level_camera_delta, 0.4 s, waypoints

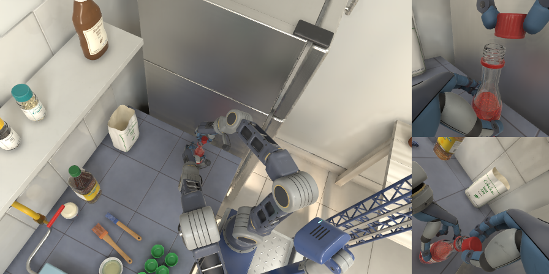R 105 1090 579, 0 100 0, -95 0 32, 20, tips 13 20 104, 20 52 106, 6 53 105, -9 36 47. L 95 1211 579, 58 61 54, 68 0 -73, 58, tips 13 -10 104, 20 -87 105, 5 -74 105, -9 -33 55. Camera 2022, 9 88 47, 99 -10 0

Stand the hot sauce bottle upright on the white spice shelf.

R500500500500500500485t501522493i498490497m499489495r500500500 L501500502500500500495t500500500i500500500m500508500r500500499
